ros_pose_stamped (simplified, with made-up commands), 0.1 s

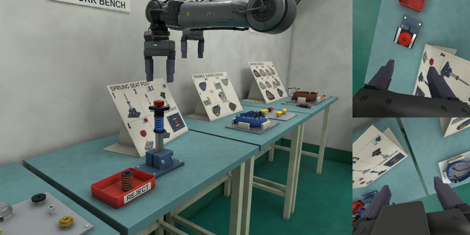R 571 -40 378, 0 0 -100, 0 -100 0, 94. L 335 317 303, 0 0 -100, 92 40 0, 70. Base. Camera -397 822 376, 76 -60 -23, -62 -79 0
right_pose: {position: {x: 0.5709, y: -0.0398, z: 0.3776}, orientation: {x: -1.000, y: 0.000, z: 0.000, w: 0.000}}
right_gripper: {position: 0.0940}
left_pose: {position: {x: 0.3354, y: 0.3167, z: 0.3025}, orientation: {x: 0.550, y: 0.835, z: 0.001, w: 0.001}}
left_gripper: {position: 0.0702}
base: {forward: 0.0000, left: 0.0000, turn_left: 0.000}

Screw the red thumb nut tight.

finished: true
